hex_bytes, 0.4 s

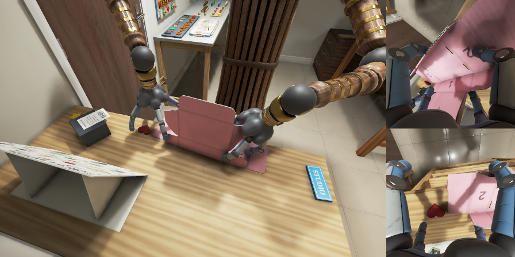R -154 562 578, 7 100 -7, 38 -9 -92, 195, tips 0 -121 172, 119 0 173, 0 119 173, -119 0 173. L 154 535 445, -45 86 23, 80 50 -34, 145, tips 0 80 179, 85 1 179, 0 -84 179, -84 0 179. Base. Camera 1396, 0 73 69, 100 0 0

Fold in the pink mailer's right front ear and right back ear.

82E8287FA7D57AC7F700080083F8237B78008267FF7B682785080082880080080080080080023080082B7F57F47FB7FF800800800800800800800800800
